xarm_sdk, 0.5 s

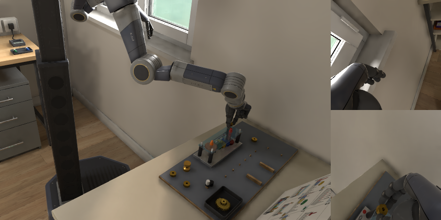R 471 -463 92, 0 1 -100, 87 50 0, 14, tips 15 32 124, 23 62 125, 6 60 125, -10 42 56, -22 42 51. L 315 178 253, -16 6 -98, -93 34 17, 96, tips 15 12 123, 21 -106 124, 4 -106 125, -13 -107 122, -28 -104 102. Base. Camera -163 -1142 671, 39 76 -53, 91 -41 8
right.set_servo_cartesian([471.0, -462.8, 91.7, 179.7, -0.2, 120.0])
right.set_gripper_position(123)
right.move_thumb(15.1, 32.2, 124.1)
right.move_index(23.4, 61.5, 125.1)
right.move_middle(5.8, 60.5, 124.9)
right.move_ring(-9.8, 42.0, 56.0)
right.move_little(-21.7, 41.7, 50.9)
left.set_servo_cartesian([314.5, 177.6, 252.8, 170.0, -0.1, -110.0])
left.set_gripper_position(850)
left.move_thumb(15.0, 12.1, 123.1)
left.move_index(21.1, -105.7, 124.2)
left.move_middle(4.0, -106.2, 125.3)
left.move_ring(-12.5, -106.9, 121.6)
left.move_little(-28.1, -104.4, 102.2)
base.move(0.0, 0.0, 0.0)

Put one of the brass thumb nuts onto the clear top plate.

right.set_servo_cartesian([471.8, -462.0, 93.1, 179.6, 0.0, 79.7])
right.set_gripper_position(2)
right.move_thumb(15.5, 45.0, 120.1)
right.move_index(22.3, 55.6, 123.5)
right.move_middle(5.6, 54.5, 122.3)
right.move_ring(-10.6, 41.8, 55.8)
right.move_little(-21.4, 41.5, 51.1)
left.set_servo_cartesian([314.5, 177.7, 252.7, 170.0, -0.1, -110.0])
